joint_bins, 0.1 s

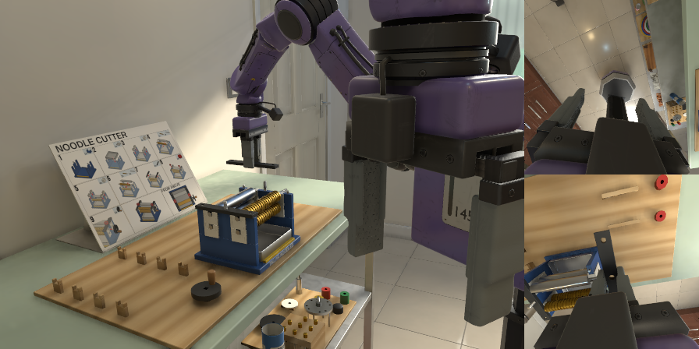R joints 148 14 -82 103 54 -73 -20, 188 -658 190, 0 -1 -100, -85 -53 0, 21. L joints 151 32 51 96 -8 -107 80, 461 158 318, 0 0 -100, 0 -100 0, 94. Torso joints 743. Base. Camera 673 350 456, -44 -86 -26, -89 46 -4

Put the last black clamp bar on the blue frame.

128 118 130 141 129 132 126 0 128 128 128 128 128 128 128 255 128 128 128 128
